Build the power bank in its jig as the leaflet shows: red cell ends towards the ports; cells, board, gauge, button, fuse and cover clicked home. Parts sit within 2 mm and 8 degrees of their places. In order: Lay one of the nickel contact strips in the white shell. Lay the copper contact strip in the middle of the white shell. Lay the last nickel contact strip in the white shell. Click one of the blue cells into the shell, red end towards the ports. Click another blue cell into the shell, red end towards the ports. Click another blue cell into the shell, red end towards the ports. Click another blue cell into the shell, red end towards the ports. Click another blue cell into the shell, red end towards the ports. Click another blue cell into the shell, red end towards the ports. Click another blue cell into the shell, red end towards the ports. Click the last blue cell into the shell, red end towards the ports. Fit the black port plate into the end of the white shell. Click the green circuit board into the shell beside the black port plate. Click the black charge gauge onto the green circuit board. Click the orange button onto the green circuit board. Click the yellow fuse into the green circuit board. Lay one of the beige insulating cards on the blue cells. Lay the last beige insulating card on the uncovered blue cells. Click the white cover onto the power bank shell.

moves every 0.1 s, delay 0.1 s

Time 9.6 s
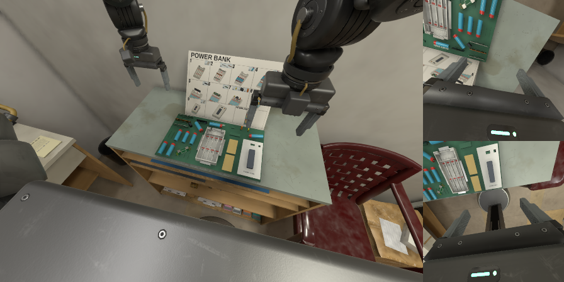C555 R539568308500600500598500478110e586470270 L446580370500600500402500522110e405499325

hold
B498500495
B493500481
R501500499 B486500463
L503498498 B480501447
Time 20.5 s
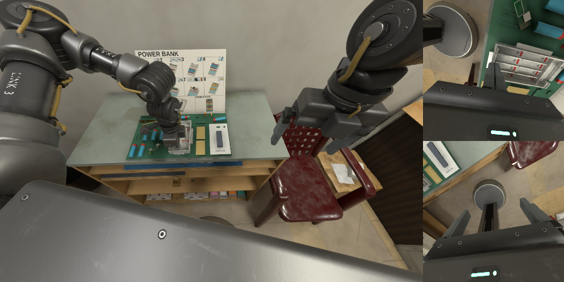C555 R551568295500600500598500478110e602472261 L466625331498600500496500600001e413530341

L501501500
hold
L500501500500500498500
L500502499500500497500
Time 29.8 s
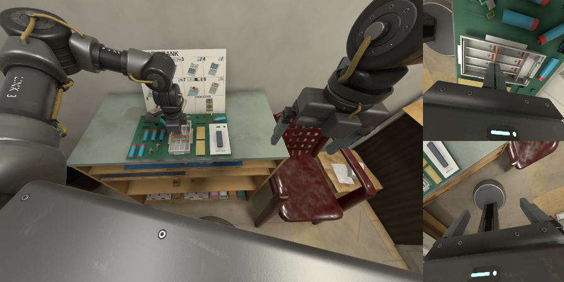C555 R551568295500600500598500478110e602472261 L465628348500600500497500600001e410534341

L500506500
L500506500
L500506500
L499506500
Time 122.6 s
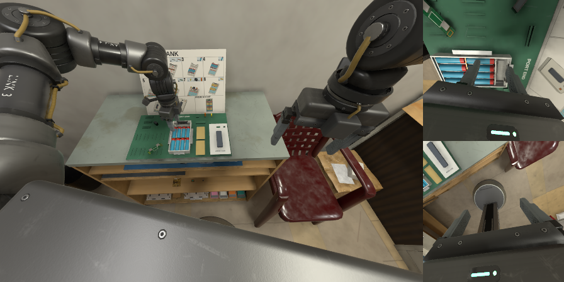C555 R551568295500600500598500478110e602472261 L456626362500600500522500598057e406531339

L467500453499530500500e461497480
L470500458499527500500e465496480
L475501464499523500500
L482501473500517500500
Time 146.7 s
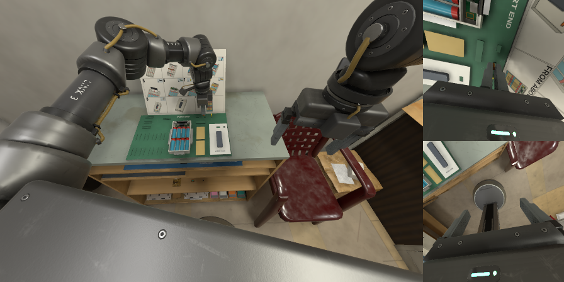C555 R551568295500600500598500478110e601472261 L490627384500600501497499600006e446538345

L466494473
L467499473e456494496
L473502476e466497496
L479503481e474498496
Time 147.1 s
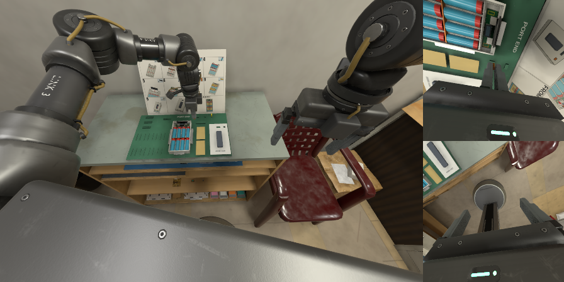C555 R551568295500600500598500478110e602472261 L477624373500600501497499600006e426534344

L486502488
L493501494
hold
hold
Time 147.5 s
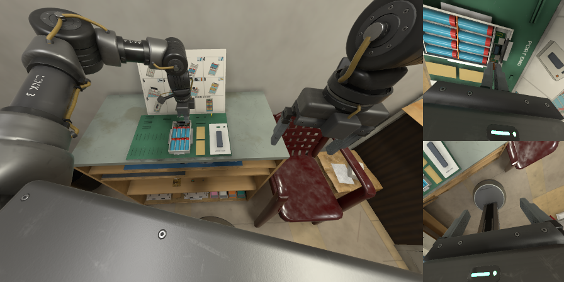C555 R551568295500600500598500478110e602472261 L472625369500600500497500600006e421534344

hold
hold
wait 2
L500501500
L499502500
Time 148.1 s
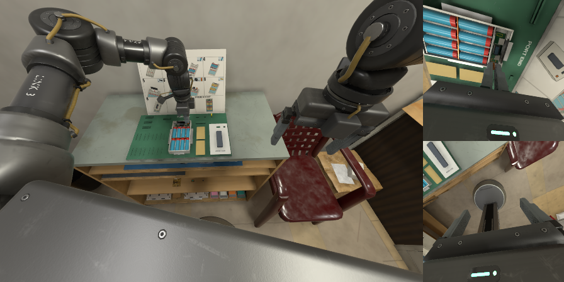C555 R551568295500600500598500478110e602472261 L472625369500600500497500600006e421534344

L499503500
L499504500
L499505500
L500506500
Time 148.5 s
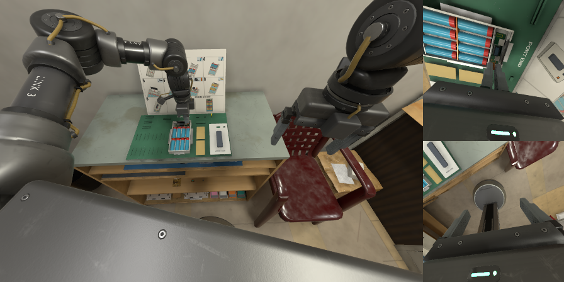C555 R551568295500600500598500478110e602472261 L472626369500600500497500600006e421535344

L500506500
L500506500
L500506500
L500506499
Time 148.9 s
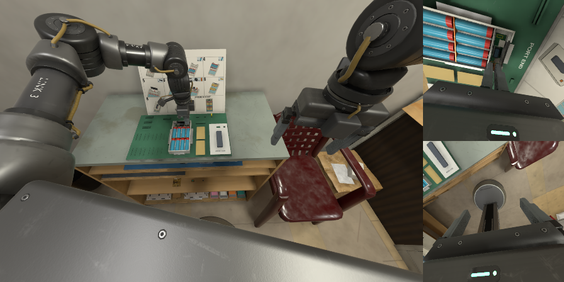C555 R551568295500600500598500478110e602472261 L472628369500600500497500600006e421536344

L500505499
hold
L500499500
L500499500
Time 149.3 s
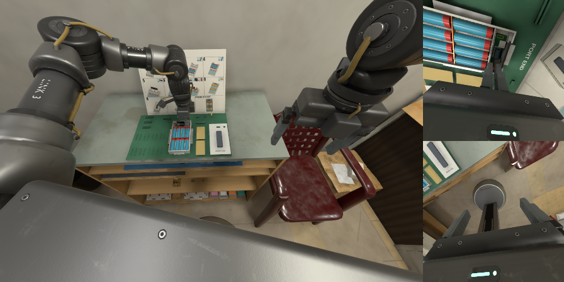C555 R551568295500600500598500478110e602472261 L472630369500600500497500600006e421537344

hold
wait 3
L500499499500500500510
L500499499500500500506
hold
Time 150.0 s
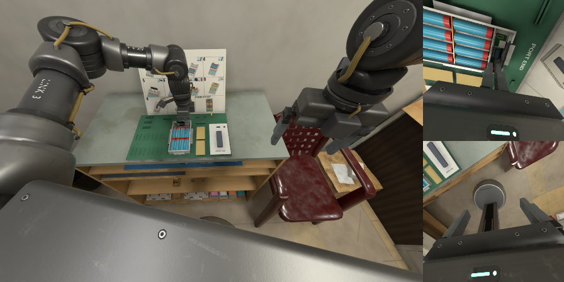C555 R551568295500600500598500478110e602472261 L472630369500600500497500600006e421537344

hold
L500497501
L501492501
L504486502
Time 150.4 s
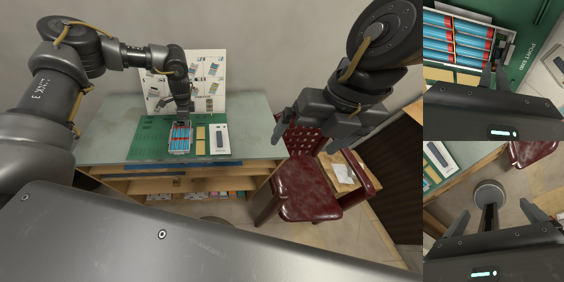C555 R551568295500600500598500478110e602472261 L472629369500600500497500600012e421536344

L510484505
L517485510
L526487515
L534492520500501500500
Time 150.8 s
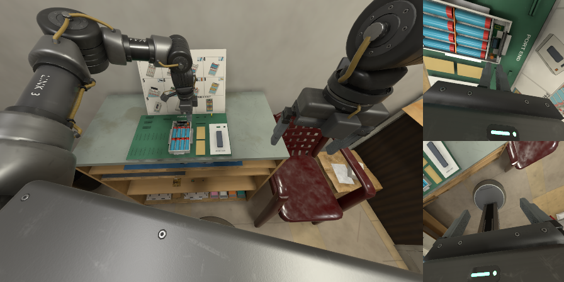C555 R551568295500600500598500478110e602472261 L478623373500600500497500600012e428533345

L542500525
L544506527500501500500
L541508524
L533507520
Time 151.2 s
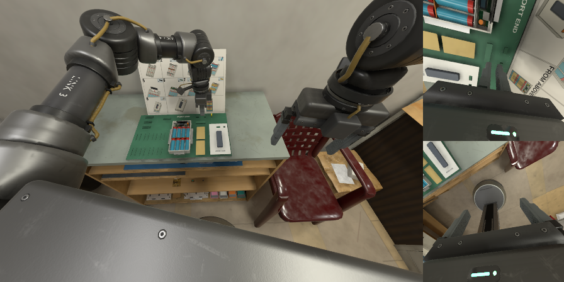C555 R551568295500600500598500478110e602472261 L492623381500600500498500600012e443535345

L525505515
L517503511
hold
hold
